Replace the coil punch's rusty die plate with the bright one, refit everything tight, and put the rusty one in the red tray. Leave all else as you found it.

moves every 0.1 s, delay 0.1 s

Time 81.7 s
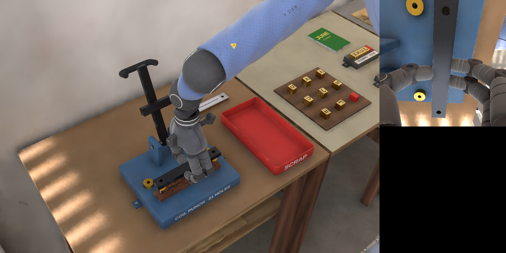C545 R503721433500600500559499419021t500475658i515519660m485519660e599598477

R500477499e506490494
R500484499e504494496
Re501498499
hold
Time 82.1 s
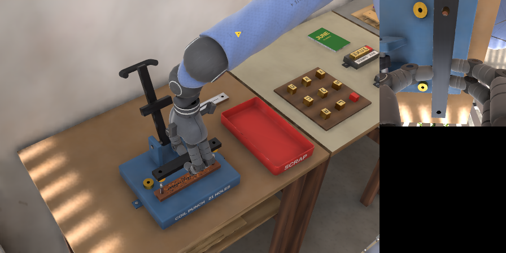C545 R504715433500600500559499419021t500475658i515519660m485519660e601595475

hold
R492496493501507500500
R482495487501516500500
R469494478500527500500
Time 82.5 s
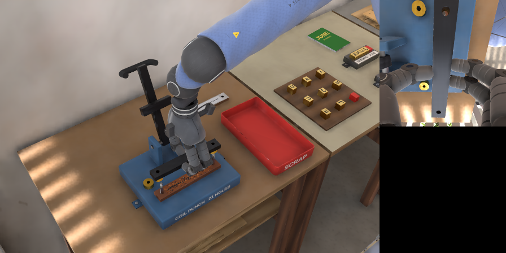C545 R500714431500600500550500413021t500475658i515519660m485519660e597596474

R460494472500537500500e461514483
R453496468501543500500e454517477
R451501466501546500500e451522475
R452510468500546500500e450529477
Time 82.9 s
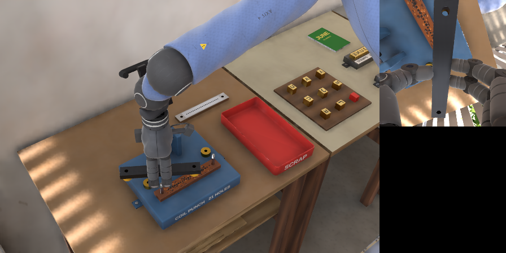C545 R481714418501600500491500400021t500475658i515519660m485519660e578603465

R453519471500544500500e452531476
R456527473501542500500e457525471
R460533476501539501500e460528473
R468536481501532501500e466534483
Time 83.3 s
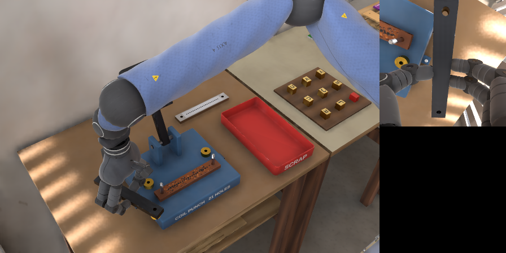C545 R462726407501600500434501425021t500475658i515519660m485519660e559615452

R477537487500523501500e473536492
R488531494500513501500e484527499
R498523498e493517504
R502514500
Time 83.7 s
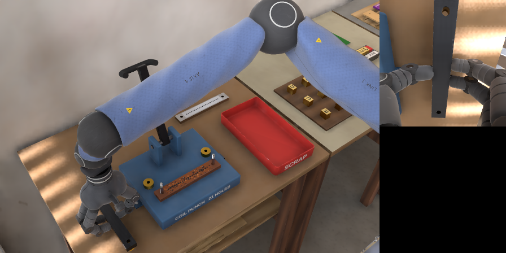C545 R455740403501600500419501442021t500475658i515519660m485519660e551627450

R502510500t500515493i500487494m500487494
R502506500t500505498i500495498m500495498
R502502500t500499500i500501500m500501500
Rt500498500i500502500m500502500
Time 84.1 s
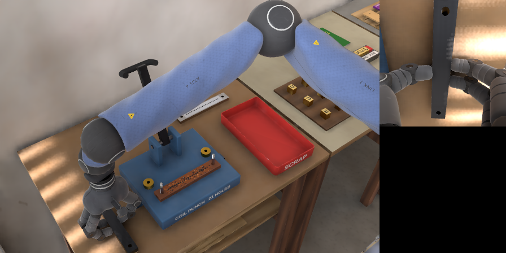C545 R455743403500600500419500441023t500474658i515520660m485520660e551628451

Rt500497500i500504500m500504500
Rt500497500i500504500m500504500
Rt500495500i500507500m500507500
Rt500497500
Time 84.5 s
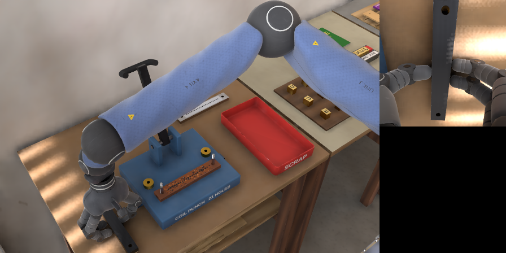C545 R455744403500600500419500441032t500470658i515524660m485524660e550629451

Rt500500501
hold
R502498501
Rt500501500
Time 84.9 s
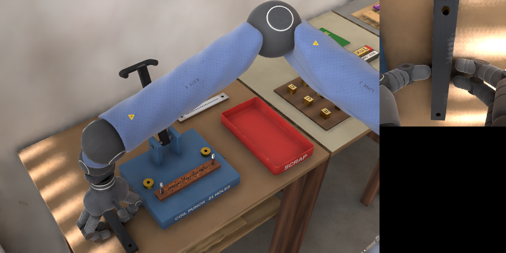C545 R456744403500600500419500441036t500470659i515528660m485528660e551629451

hold
hold
hold
R500485499
R501472500500499500500t500499500i500501500m500501500
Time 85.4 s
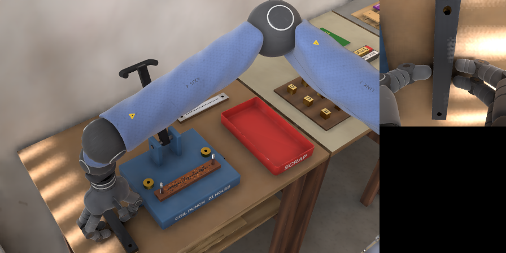C545 R456742404500600500419500441035t500470659i515528660m485528660e551628451

R508466504500493500500
R516469509500485500500
R526469518500474501500e528468513
R536471524500465500500e537463517
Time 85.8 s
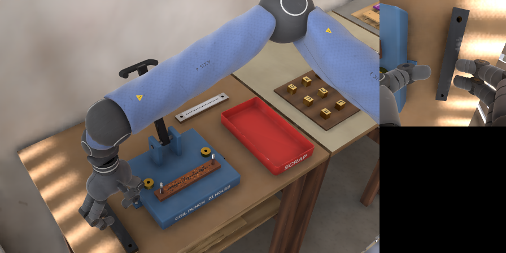C545 R462729408500600500434500425037t500470659i515529660m485529660e559616454

R542472527500460500500e542464520
R544476527500458500500e544467520
R546481527499457499500e545470519
R547485527499457499500e545472518
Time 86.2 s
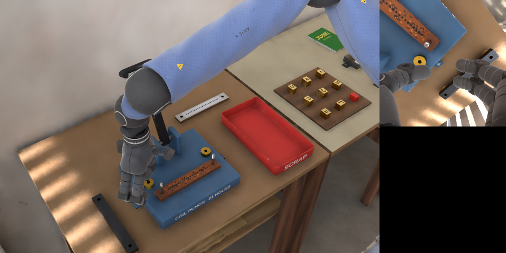C545 R480719420499600500490500400037t500469659i515529660m485529660e579601462

R548490528500457500500
R547495526500458500500
R540506522500465499500
R530515516500474499500
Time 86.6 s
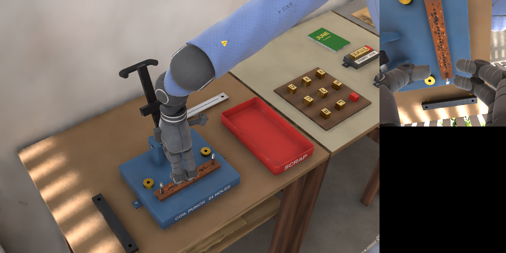C545 R499717431499600500548500412037t500469659i515529660m485529660e597592470

R516526508500485499500e504507509
R505532501e491514507
R500531498e486517507
R500525498t500505500i500496500m500496500e489515507
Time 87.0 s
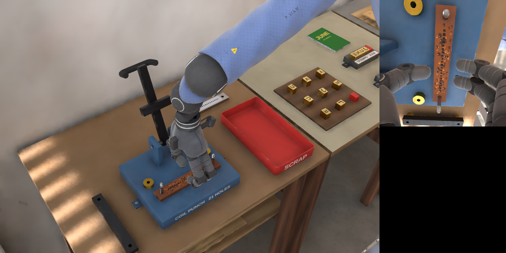C545 R504730433500600499559499419037t500469659i515529660m485529660e596597474

R501518499t500506500i500495500m500495500
R501513499
R500506499t500498500i500495500m500495500
Ri500499500m500500501
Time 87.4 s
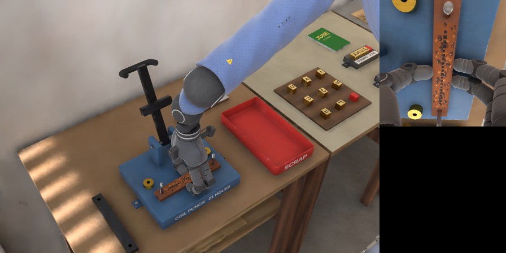C545 R504735434500600500559500419029t500473658i515525660m485525660e594600475

R500502498t500505498i500495498m500495498
Rt500514494i500490496m500490496
Rt500520490i500485493m500485493
Rt500518491
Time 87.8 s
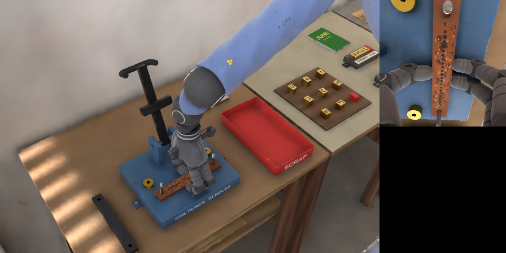C545 R504736434500600500559500419026t500474657i515523659m485523659e594600475

Rt500519491i500484493m500484493
R500497498
R500493498
R500490498
R500487498
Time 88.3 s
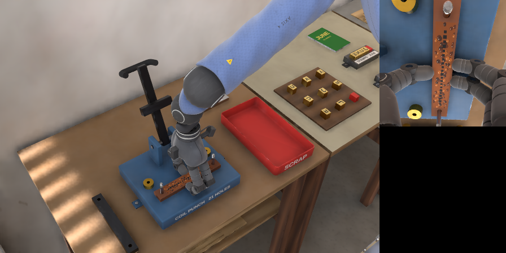C545 R504735434500600500559500419026t500475658i515523659m485523659e594600475

R500486498
R500486498
R499487498
R500487498
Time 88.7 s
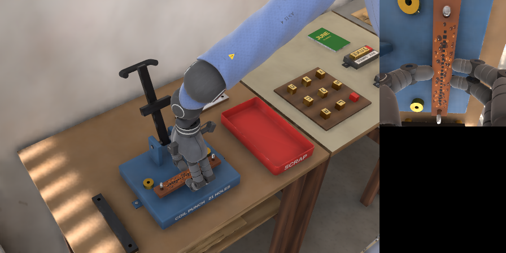C545 R504730434500600500559500419026t500475658i515523659m485523659e596597474

R500487499
R500486499
R499481498e505490494
R499476498
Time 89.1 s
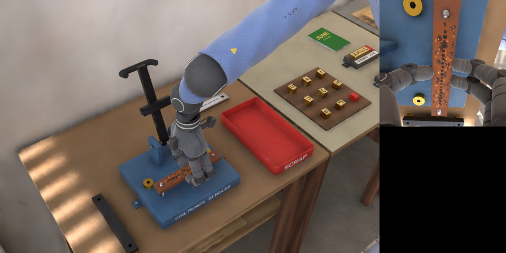C545 R504725434500600499559499419025t500475658i515523659m485523659e598594473

R500475498
R500478499
R499486500
R499492499
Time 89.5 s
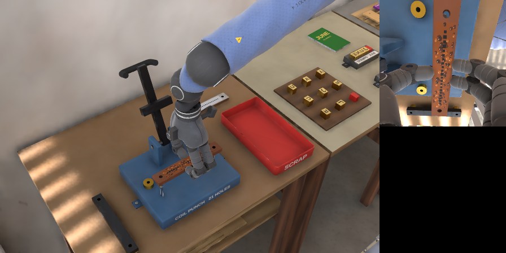C545 R504717434500600500559500419025t500475658i515523659m485523660e601590471

hold
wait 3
R499498499
hold
R499498498
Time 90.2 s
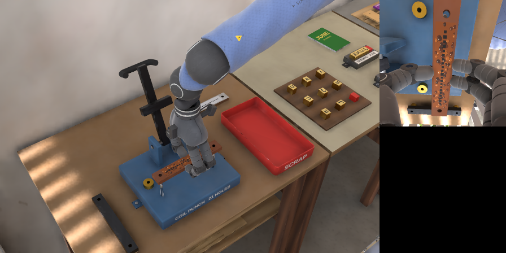C545 R504717434500600500559500419025t500475658i515523659m485523660e601590471

hold
hold
hold
R509496505500505500500
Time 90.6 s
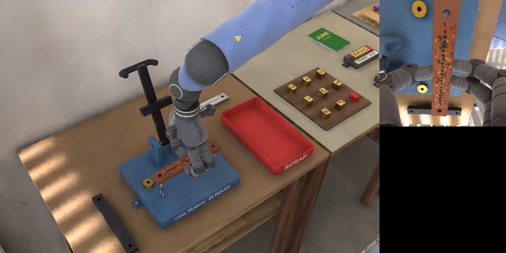C545 R503717433500600500559500419025t500475658i515523659m485523660e601590471

R520495512500512500500
R534493521500521500500e534501521
R546491528500528500500e545501525
R552492533500533499500e553504529
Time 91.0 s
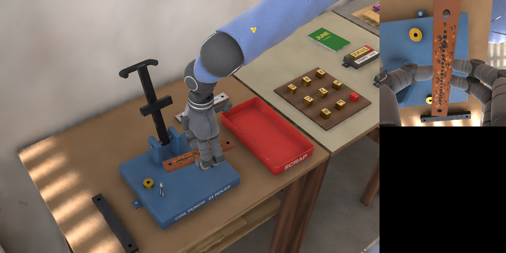C545 R517715442500600500533500406025t500475658i515523659m485523660e615591479

R552496536500536499500e553509529
R550505538500538499500e551514528
R547511540500540499500e549519528
R544518541500540498500e544523527
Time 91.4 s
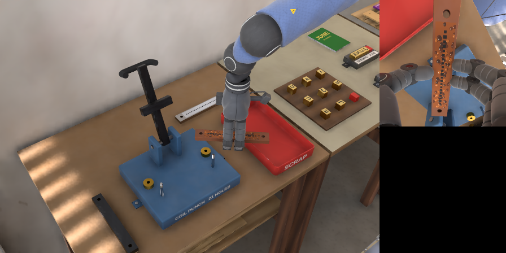C545 R538717459499600499478499402025t500475658i515523659m485523660e639596492

R541522542501540498500e541525525
R539524541501539499500e539525522
R536522538501536499500e538523519
R529515530501528499500e530519514
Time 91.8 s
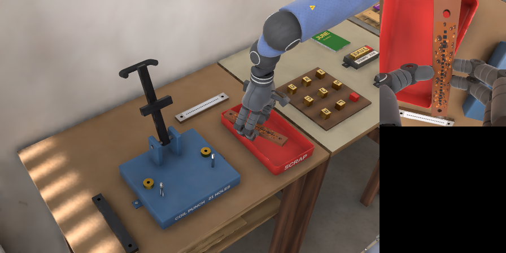C545 R555728477500600499428499430025t500475658i515523659m485523660e656607502

R520509519501519499500e521513509
R509502508501510499500e510506504
Re502502501
hold
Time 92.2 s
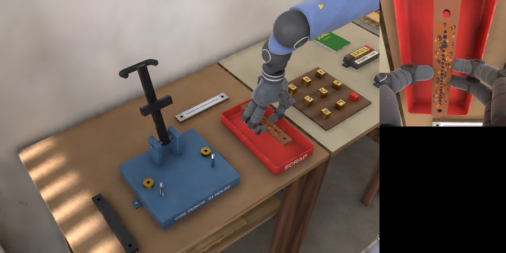C545 R561731483500600500417500445025t500475658i515523659m485523660e662610504

hold
hold
R500497499
R500496499
hold
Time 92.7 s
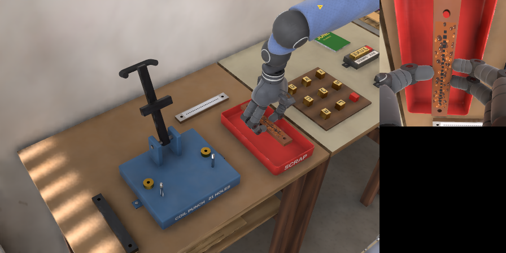C545 R561731483501600500417500444025t500475658i515523659m485523660e662610504

hold
hold
R500506501
R500515502e498511507
R500522501500500501500e496514508
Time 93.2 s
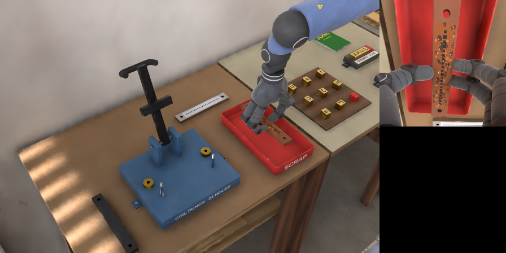C545 R561733484501600500417500444025t500475658i515523659m485523660e661612505

R500523499m500483492e495515508
R500518498e496513507
R500512499t500514494i500488495m500487494e497509505
R500505499t500505498i500496498m500495498
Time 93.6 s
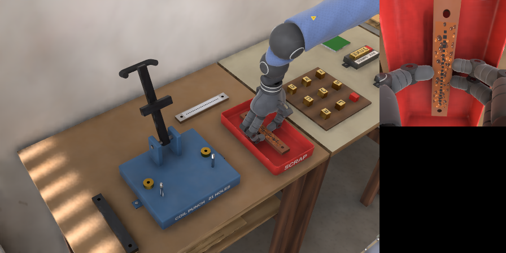C545 R561743484500600500417500444025t500475658i515523659m485523660e659616508

R500501498t500499500i500501500m500501500
Rt500498500i500502500m500502500
Rt500497500i500503500m500504500
R500501499t500497499
Ri500503499
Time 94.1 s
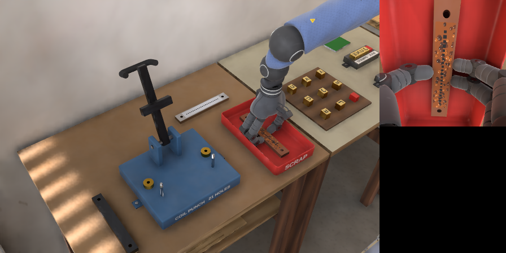C545 R561744484500600500417500444028t500474658i515524660m485524660e659617508

Rt500496499m500504499
Rt500495499i500504499
Rm500505499
Rt500494500i500505500
R500495499t500493500m500506500
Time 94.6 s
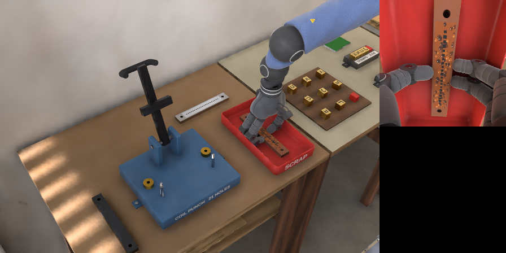C545 R561744484500600500417500444027t500474657i515524659m485523659e659617508

R499487499i500506501m500507501
R499478499t500494500i500505500
R500471499t500498500i500502500
R494471503500506500500t500501501i500501500e502487492
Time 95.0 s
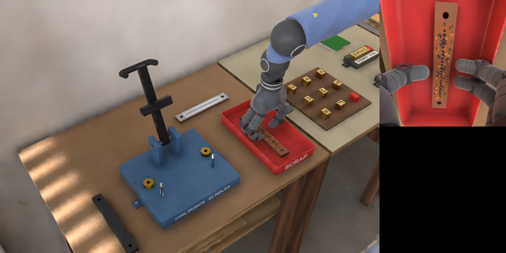C545 R561736484499600500417500444041t500466657i515530659m485530660e661613506

R484476509500514499500t500502501i500500501m500499500
R471485517500526499500
R460492525500536499500e469507502
R455497529500542500500t500501500e463510503
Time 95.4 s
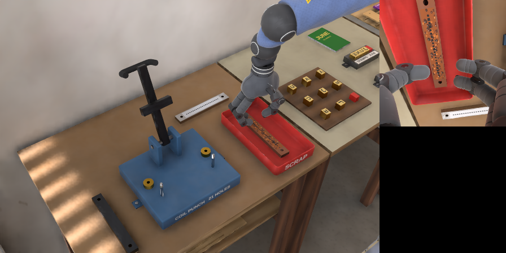C545 R549729491500600499403500477039t500468658i515530660m485529660e653611505

R453498529501544500500e461512503
R454498529501544500500e460515503
R453499530501544500500e459517502
R455499529501542500500m500501500e459517501
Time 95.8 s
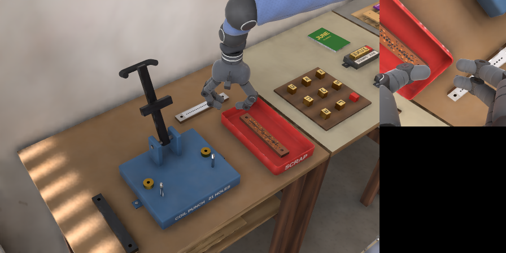C545 R529729504500600499409501541038t500469658i515530660m485529660e635616505

R458499527502540500500e459507494
R466498521502532500500e466500490
R476497514502522501500e476501493
R488497507501512501500
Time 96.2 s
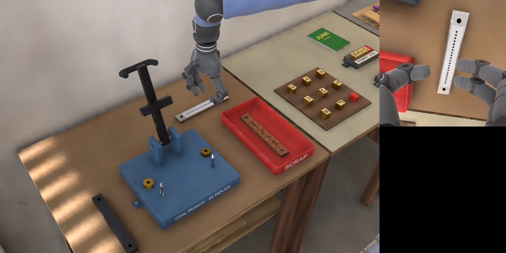C545 R514728514501600499438501579038t500469658i515530660m485530660e621618502

R496498502
hold
R500499499
hold
R500503499
